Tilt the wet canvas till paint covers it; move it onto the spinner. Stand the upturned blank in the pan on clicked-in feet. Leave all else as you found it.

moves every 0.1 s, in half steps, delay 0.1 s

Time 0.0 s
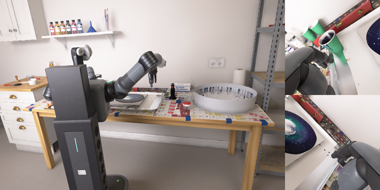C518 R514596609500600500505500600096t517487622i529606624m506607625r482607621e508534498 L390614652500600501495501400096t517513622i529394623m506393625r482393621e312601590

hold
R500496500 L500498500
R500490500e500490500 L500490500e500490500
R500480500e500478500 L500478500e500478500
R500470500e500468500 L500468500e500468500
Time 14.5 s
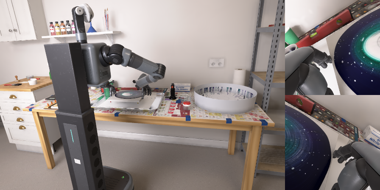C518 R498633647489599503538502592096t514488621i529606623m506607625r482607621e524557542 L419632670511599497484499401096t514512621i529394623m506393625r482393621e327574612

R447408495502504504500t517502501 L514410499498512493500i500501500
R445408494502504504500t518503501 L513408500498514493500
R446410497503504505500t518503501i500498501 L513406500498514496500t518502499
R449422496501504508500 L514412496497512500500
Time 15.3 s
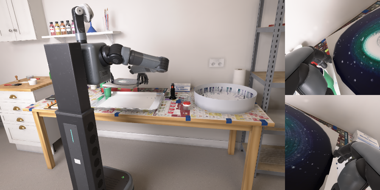C518 R491604643485599502547505588096t515490622i529608623m506607625r482607621e529547539 L415601675507600495474497404096t515512621i529394623m506393625r482393621e321560620

R461514507496498536500 L527454489490504528500t518497501
R458514507498498537500i499494502 L529456487491504529500
R454512506498498537500i499493502 L529458487491502529500
R452510505498498537500i499491503 L530460486491502529500
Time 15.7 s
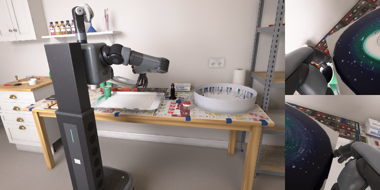C518 R487610642460592497545522587096t516490622i529608623m506607625r482607621e529548537 L415589675482598488475484404096t515511622i529393623m506393625r482393621e332554630

R452506507499498536500i499490503 L531460487493502531500i500503501
R451504509499498536500i499488503 L533466488493502531500
R450504508498498537500i499488503 L535468490493502531500
R448502509499498536500i499487503 L533474491493502528500
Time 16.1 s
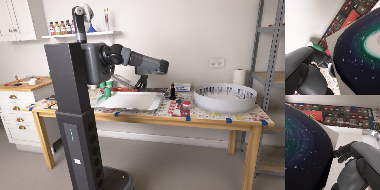C518 R483615641440579493538536585096t515489622i529606623m506607625r482607621e528551537 L416579676460590483481474406096t515511622i529393623m506393625r482393621e345548637

R453494510500498531500i499487503 L533478491494502526500
R455490510501498527500i499486503 L529486490496502520500
R460484511502498520500 L523492491497502513500i500504501
R469480513504498511500 Li500505501
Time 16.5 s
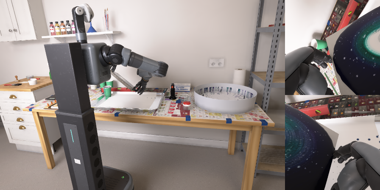C518 R477619640425565490530547583096t516489622i529604624m506607625r482607621e526554537 L419572676443579479486466407096t515511622i529393623m506393625r482393621e356536641

Ri499488503
Li499507502
R476474514 Li499509503
L514510486i499511503e507496501
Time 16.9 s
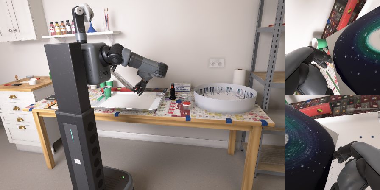C518 R476620640423563490528548583096t517489622i529602625m506607625r482607621e526555537 L420571677440577479487464407096t515511622i529394623m506393625r482393621e358533642

Le507496501
Lt517498500
Li499510503
R476474514t516502500 Li499511503
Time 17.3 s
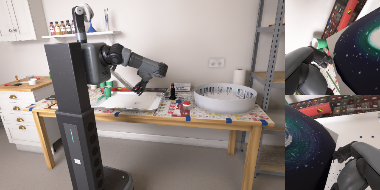C518 R476620640423563490528548583096t517489621i529601625m506607625r482607621e526555538 L420571677440577479487465407096t515511622i529397624m506393625r482393621e358532642

hold
Li499509502
hold
Li499507501
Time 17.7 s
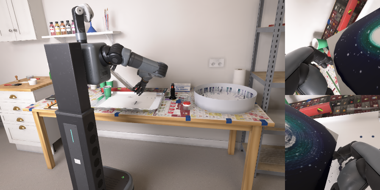C518 R476620640423563489528548583096t517489621i529601625m506607625r482607621e526555538 L420571677440578479487465407096t515511621i529399625m506393625r482393621e357532642

hold
hold
Li499509502
hold
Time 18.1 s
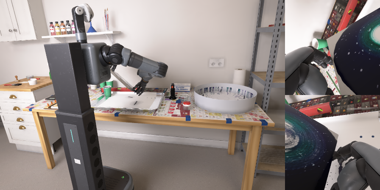C518 R476620640423563489528548583096t517489621i529601625m506607625r482607621e526555537 L420571677440577479487465407096t515511621i528400625m506393625r482393621e357532642

Li499510502
Li499509502
hold
Li499509502
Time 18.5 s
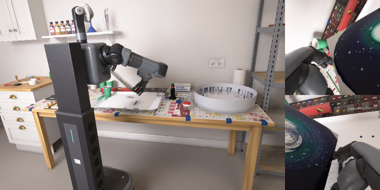C518 R476620640423563489528548583096t517489621i529601625m506607625r482607621e526555537 L420571677440577479487465407096t515512621i528400625m506393625r482393621e357532642

hold
Li499508501
hold
hold
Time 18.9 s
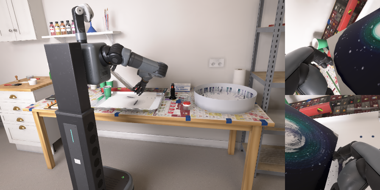C518 R476620639423563489528548583096t517489621i529601625m506607625r482607621e526555538 L420571677440578479487465407096t515512621i528401625m506393625r482393621e357532642

hold
hold
Li499508502
hold
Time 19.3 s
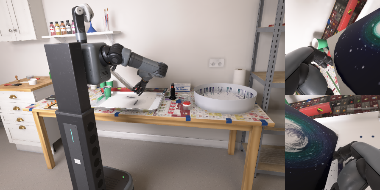C518 R476620640423563489528548583096t517489621i529601625m506607625r482607621e526555537 L420571677440577479487465407096t515512621i528401625m506393625r482393621e357532642

hold
hold
hold
hold
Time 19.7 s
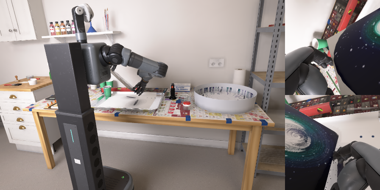C518 R476620639423563489528548583096t517489621i529601625m506607625r482607621e526555538 L420571677440578479487465407096t515511621i528401625m506393625r482393621e357532642

hold
hold
hold
hold
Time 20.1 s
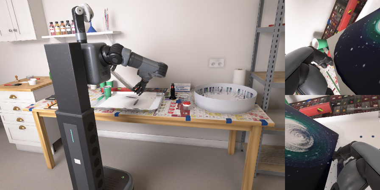C518 R476620640423563489528548583096t517489621i529601625m506607625r482607621e526555538 L420571677440577479487465407096t515511621i528401625m506393625r482393621e357532642

Li499507501
hold
hold
hold
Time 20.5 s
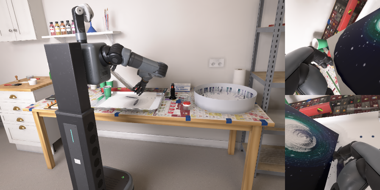C518 R476620640423563489528548583096t517489621i529601625m506607625r482607621e526555538 L420571677440577479487465407096t515511621i528401625m506393625r482393621e357532642

hold
Li499508502
R477474515
R484468516507500498500 L510514485501500493500
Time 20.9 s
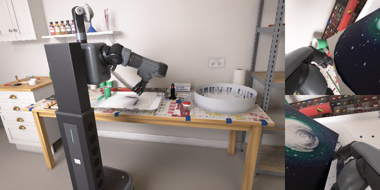C518 R476620640423563489528548583096t517489621i529601625m506607625r482607621e526555538 L420571677440577479487465407096t515511621i528401625m506393625r482393621e357532642

R492460516508500491500 L506516487501500486500
R499450517510500482500 L502520488503502477500
R503442518510500475500 L497524487504500470500i499507501
R505436522510498472500 L500526487504500467500i499506501
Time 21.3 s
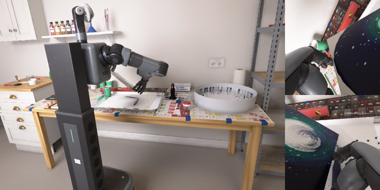C518 R479617640429570491532544584096t517489621i528600625m506607625r482607621e527552537 L419572677447583481484468407096t515511621i528402626m506393625r482393621e352533642

R505436522511498471500 L503528487505500465500
R500436518511500471500 L507530488507500464500i500505501
R497436516511500471500 L509532486505500463500
R493434518511498471500 L510530488505500463500i500504501
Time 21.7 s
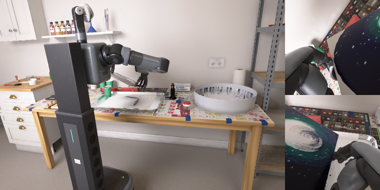C518 R485609642445583494540532586096t517489621i528599625m506607625r482607621e529547537 L417577677465593485478476405096t516511621i528402626m506393625r482393621e339537638

R489436517511498471500 L513526487507500464500
R487438515511498471500 L517528488505500463500
R485440511511498471500 L520528485505498463500
R483444512513498472500 L523522488508500465500
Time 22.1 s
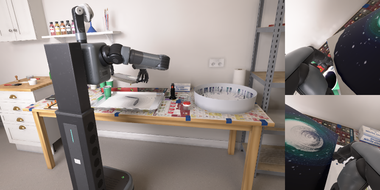C518 R491597645470596501547514587096t517489621i528599625m506607625r482607621e530543538 L416583678492599491473489404096t516511621i528402626m506393625r482393621e326542632

R481454510516498477500i499493501 L526514488513500469500i500504501
R481474510526498485500 L527502486520500475500
R481488505530500491500 L528490485527500483500i500503500
R482498503534500497500 L528484485531500487500i500503500
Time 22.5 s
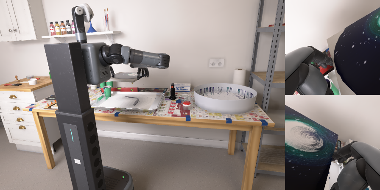C518 R494590646489599512548495587096t517489621i528598626m506607625r482607621e530542538 L418587679512599502472505404096t516511621i528402626m506393625r482393621e318546625

R485502506537498499500 L530480483533500488500
R484504507537498499500 L528480485532500490500i500504501
R481504508537500499500 L527480483532500490500i500505501
R481502510537500499500 L527482483533500488500
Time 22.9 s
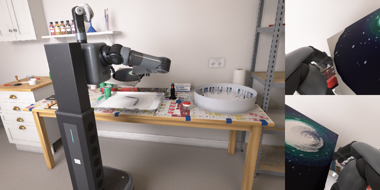C518 R496591647494593535548472583096t517489621i528597626m506607625r482607621e530547529 L420584679516595525472529409096t516511621i528402625m506393625r482393621e317550623

R483500512537498499500 L528484482533500488500i499505501
R483500512537498499500 L528482482535500490500
R483500512537498499500 L527484480533500488500
R483500514537498499500 L527484480533500488500i499505501
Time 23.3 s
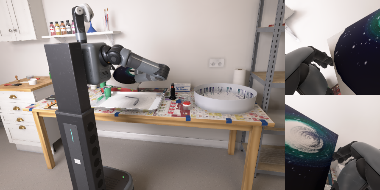C518 R498592649498582558546450573096t517489621i528597626m506607625r482607621e526557522 L422581679519585549473553419096t516511621i528403625m506393625r482393621e316555620

R481500513537498499500 L527484483532502490500
R481502513536498501500 L527488480530502489500
R481500513531498500500 L525492479527500489500
R478496511523498501500 L524492481520500491500
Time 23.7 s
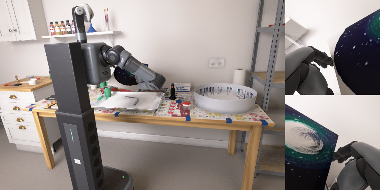C518 R500594652501565576545432558096t517489621i528597626m506607625r482607621e518570518 L423578679522570568475572435096t515511621i528403626m506393625r482393621e317559617

R477494509516498503500 L523494485512502492500
hold
R474490507505496504500
Ri499494501
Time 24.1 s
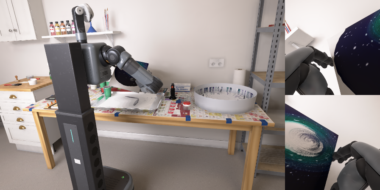C518 R500594653502556583544425549096t517489621i528597626m506607625r482607621e514574517 L424576678523561576476579443096t515511621i528403626m506393625r482393621e318561617

hold
Re501500508 L519498487
hold
hold
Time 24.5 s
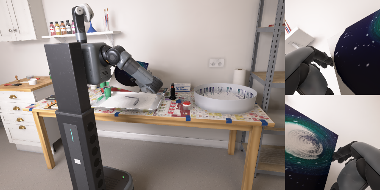C518 R500594653502555583544425549096t517489621i528597626m506607625r482607621e515573517 L424576678523561576476579443096t515511621i528403626m506393625r482393621e318561617

hold
hold
hold
hold
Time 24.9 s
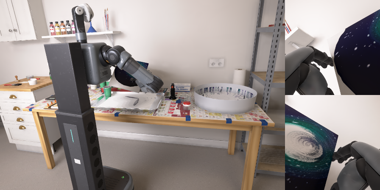C518 R500594653502555583544425549096t517489621i528597626m506607625r482607621e515573518 L424576678523561576476579443096t515511621i528403626m506393625r482393621e318561617

hold
hold
hold
hold
